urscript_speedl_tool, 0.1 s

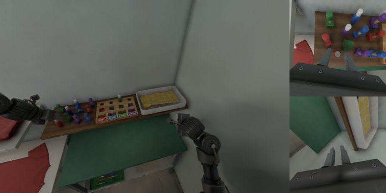R 206 559 399, 4 74 67, 4 -67 74, 18. L -520 520 396, -3 89 46, 100 0 6, 42. Base. Head 0 41. Camera 1644, 0 66 75, 100 0 0

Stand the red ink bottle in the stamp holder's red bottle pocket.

speedl(in_tool([0.000, 0.000, 0.000, 0.00, 0.00, 0.00]), a=5) # right
rq_move(212) # right
speedl(in_tool([-0.024, 0.000, 0.050, 0.00, 0.00, 0.00]), a=5) # left
rq_move(159) # left
set_base([0.000, 0.000, 0.00])
set_head([0.00, 0.00])
